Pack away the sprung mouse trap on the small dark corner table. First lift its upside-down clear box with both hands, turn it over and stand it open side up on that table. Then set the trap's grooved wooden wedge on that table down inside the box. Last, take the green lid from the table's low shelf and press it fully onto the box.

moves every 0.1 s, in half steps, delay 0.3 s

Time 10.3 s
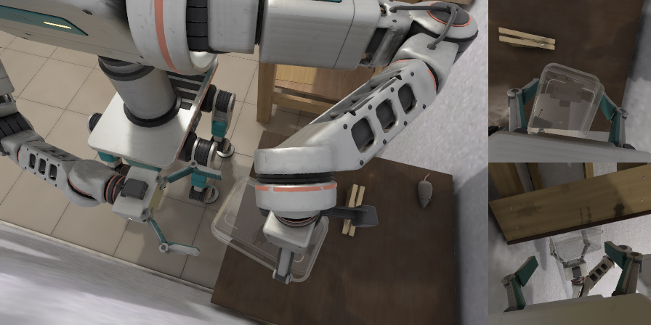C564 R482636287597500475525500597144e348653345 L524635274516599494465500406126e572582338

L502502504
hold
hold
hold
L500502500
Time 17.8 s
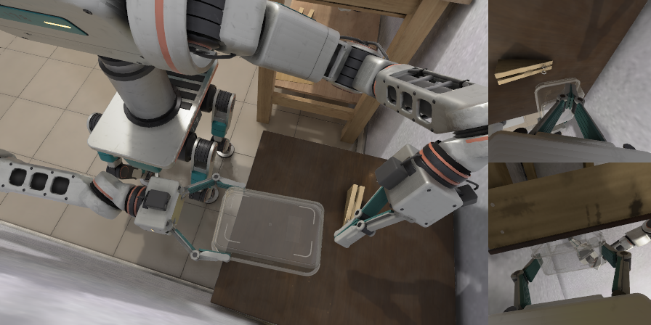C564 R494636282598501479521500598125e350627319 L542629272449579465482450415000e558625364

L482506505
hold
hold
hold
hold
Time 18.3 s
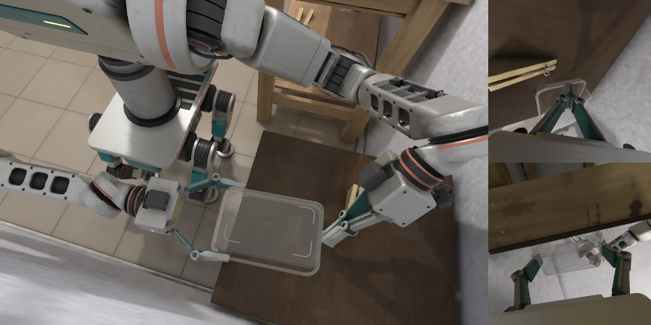C564 R494636282598501479521500598126e349627319 L538634274449579465482450415000e556629365

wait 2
Re504490492
hold
R506500498e505472482
Re505464478
R504494498e503454474 L494496500
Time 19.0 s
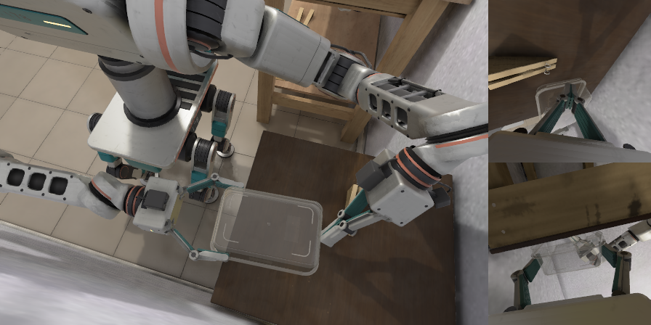C564 R494636282598501479521500598126e349626319 L538634274449579465482450415000e556629365

R500474498e495458476 L490476501
R494448500502500498500e487456475 L484450503
R488422503510500497500e478436469 L478422505
R484412505520500493500e476420467 L476412507
R484418505532500492500e478426471 L476418505
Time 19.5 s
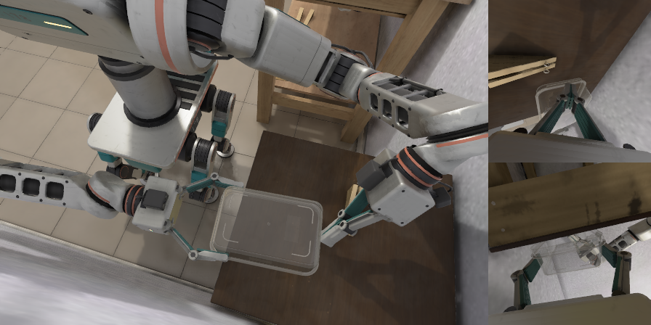C564 R493633282598501479521500598126e348618314 L537631274449579465482450415000e557627365

R488432503541500490500 L480432505
R492446502547500488500 L482448503
R494456502547500486500 L486458503
R496464502549500487500 L488466503
R498472502549500487500 L490474501
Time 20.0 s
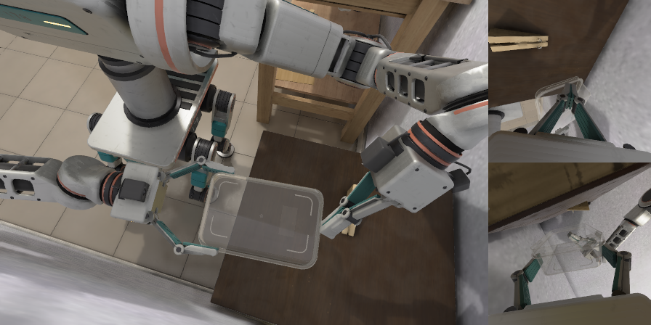C564 R489618283598501479521477595126e343603308 L534615275450579465482450415000e563617363

R500476502549500487500 L490480501
R500480502549500487500 L492482502
R500482502547500486500 L492486502
R502486500549500487500 L492490502
R502488500549500487500 L494492500
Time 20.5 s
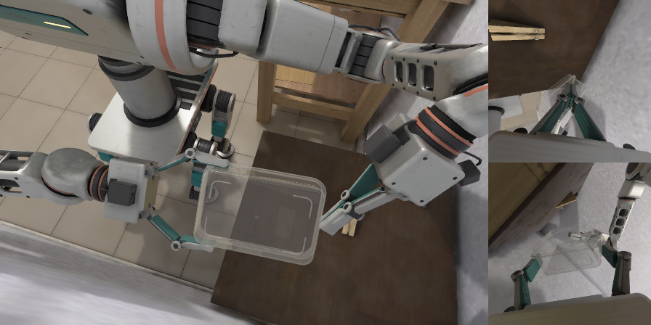C564 R488612283598501479518444581126e341602307 L533610275449579465482450415000e565613362

R502490502549500487500 L494492502
R502492502549500487500
R504494502549500485500 L494496500
R504494500549500485500
R504494502549500487500
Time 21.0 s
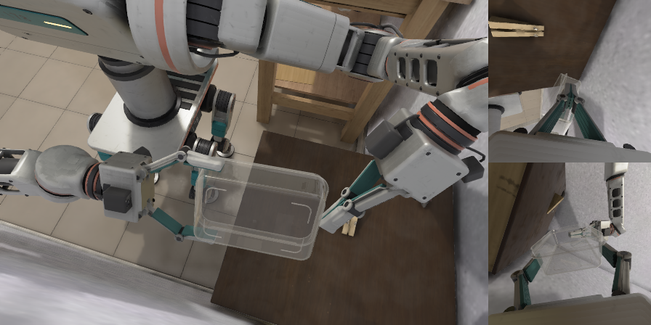C564 R488610283598501479513419557126e340603308 L532608275449579465482450415000e566611362

R504494502547500486500
R504496502547500486500
R504498500547500484500
R504498500549500485500
R504496500549500485500
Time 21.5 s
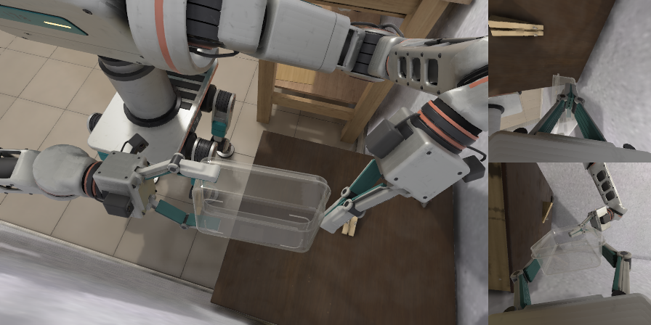C564 R488610284598501479507404525126e340606309 L532607275449579465482450415000e566611362

R504496500549500487500
R506496500549500487500 L496502500
R506498498549500487500 L498502500
R508498498549500485500 L498504500
R508498498549500485500 L500502498
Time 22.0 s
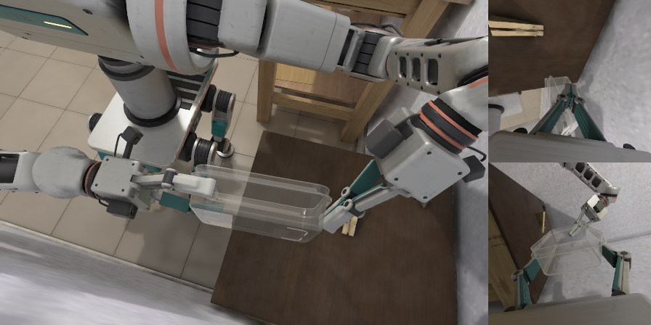C564 R488610284598501479499400491126e340609310 L532607275449579465482450415000e566611362

R508498498549500485500 L500504498
R508498498549500487500 L500504498
R508500498547500486500 L500506498
R510502497547500486500 L500506498
R510504497549502487500 L502508498
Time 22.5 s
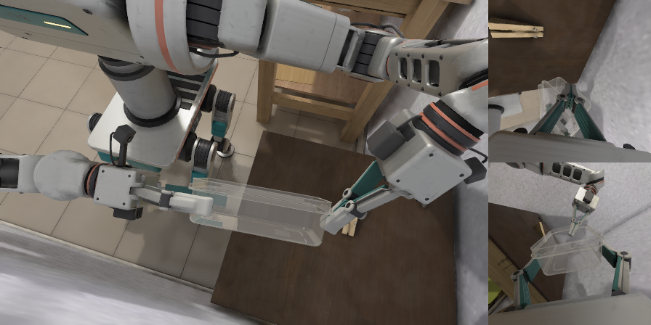C564 R488611283598500480491410457126e341612311 L533608274449579465482450415000e566611362

R510506497549502487500 L502508496
R512506497549502487500 L502510496
R512508495549500487500 L504512496
R512512495549500487500 L504516496
R514514495549500487500 L504518496
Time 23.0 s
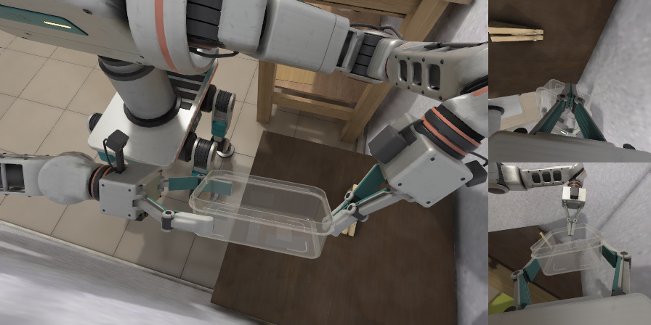C564 R490612283598500479485431429126e343615312 L534610274449579465482450415000e566612362

R514520495549502487500 L506522496
R516524495549502487500 L506526496
R518530495549502489500 L508532496
R518538493549500489500 L510538497
R520548493549500489500 L512550495e482536501
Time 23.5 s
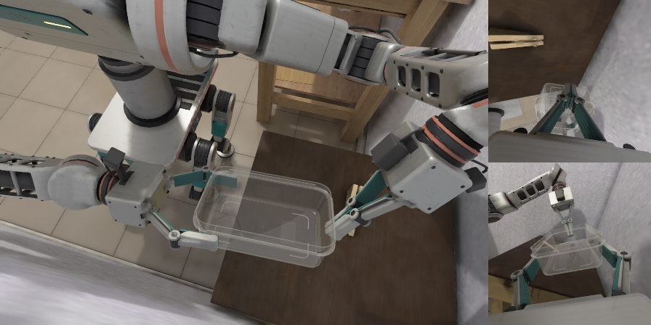C564 R492616282598499479480461410126e345619315 L536614273449579465482450415000e565614362

R524564491547500488500 L514564495e476544501
R528582491536502492500 L518582493e468556502
R528590491526502495500 L518590493e464558502
R526580495 L514580495
R520562495 L508560496
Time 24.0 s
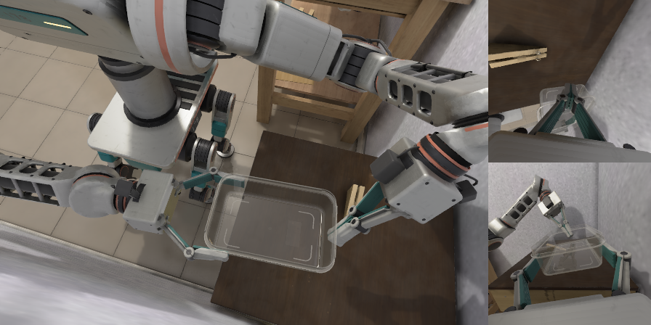C564 R495626281598497480479494402126e350625318 L540625272449579465482450415000e561622363

L504534500
R508516498
R506506498
L496504500
hold
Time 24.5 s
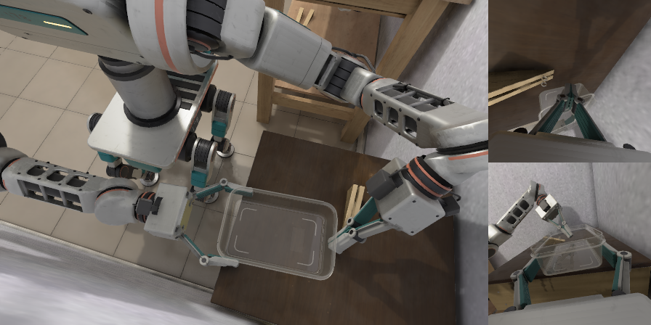C564 R498637280598497479479500402126e355629321 L542636271449578464482450415000e556629363

R506506498502500502518
hold
hold
hold
hold
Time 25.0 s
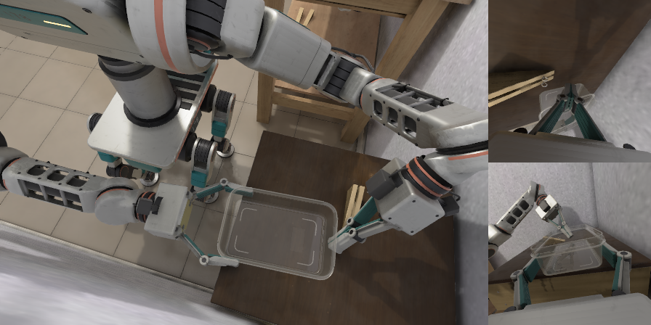C564 R498638280598498479479500402132e355629321 L542636271449578465482450415000e556629363

R490498503 L512488501
R476498505 L528476497500500500540
R451496509 L534460500502492502540
R433498514 L530452502506480504540
R418504528498496494500 L522452505510468507530
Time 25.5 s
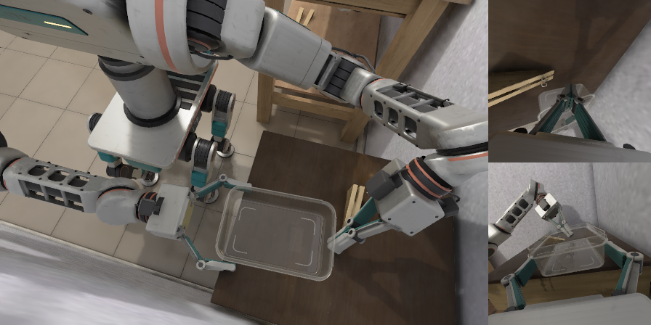C564 R498638280598499479479500402144e354629321 L543635271449578465482450415000e557628363

R412512541497492486500 L516454509514462509500
R411522553497488480500 L511456513516458509500e513472525
R415530564497486478500 L511456517516456509500e511474527
R420536572497486480500 L511458521516456509500
R426540576497488482500 L511460523514456509500
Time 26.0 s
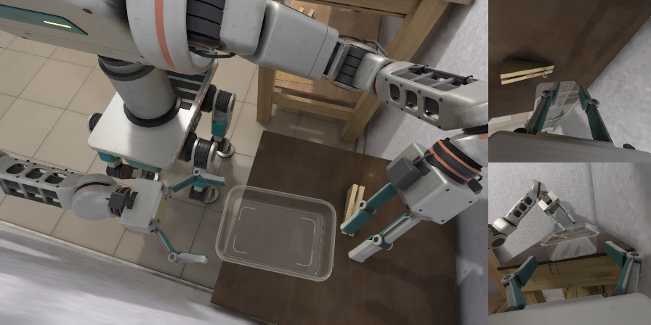C564 R481639286598493482482501402144e338634325 L548625272453579460502456410045e561620366

R438538569497490486500 L509464524513456511500
R453528554499492488500 L509466528513456511500
R472518533 L508470530515456511500
L510476533515458511500
L510480535515458511500
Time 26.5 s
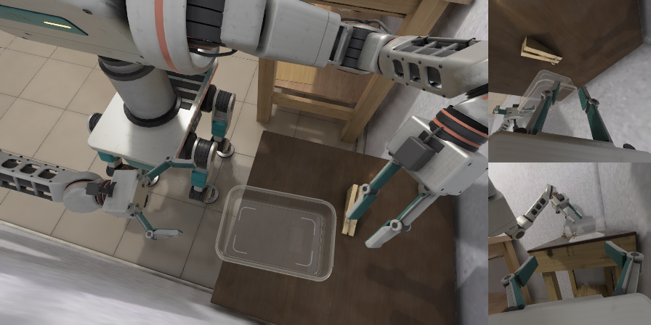C564 R467647300598481489489500401144e325640333 L550617277462580454534466412045e562615373

L510486535516456509500
L510490537516456509500e496474542
R500500500e500504504 L510494537516456509500
Re500506504 L510500537513456511500
R500502502 L508508534515456511500
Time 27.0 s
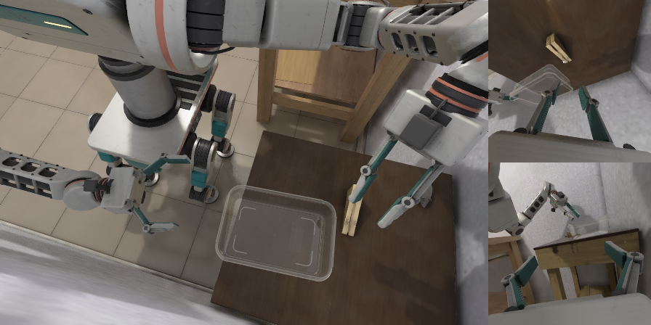C564 R465648302597480490490501400144e323641334 L552613284471583453562479425045e562608383

L507512528513456511500
L509518528516458509500
L509524524516458509500
L507530518516458509500
L503528514512462509500
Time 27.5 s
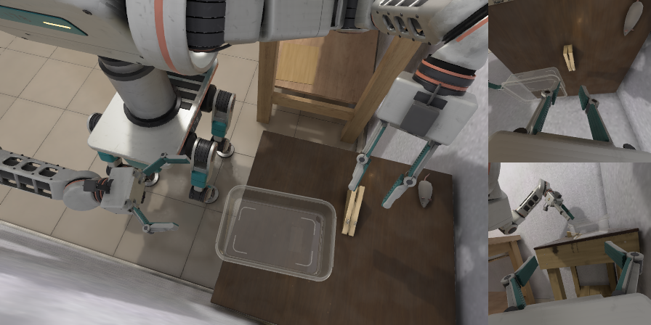C564 R465648302597480491490501400144e323642335 L554614291480586453584491447045e560604392

L502524508510470507500
L502516504506482504500
hold
hold
hold
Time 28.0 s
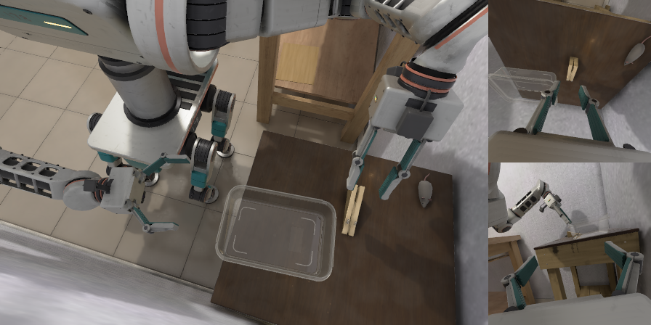C564 R465648302597480490490501400144e323642335 L555619294486589457595500469045e559600397

L500516500
L500532502e490528499
L500554502e482544503
L500566500e476558505
L498574496e474560503
